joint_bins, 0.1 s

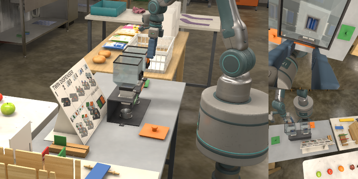R joints 19 17 113 2 48 150, 489 -154 290, 5 0 -100, 17 -99 1, 53. Torso joints 203. Base. Camera -145 1697 888, 34 -86 -38, -92 -38 4

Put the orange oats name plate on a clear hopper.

128 129 128 128 127 128 125 128 128 128 128
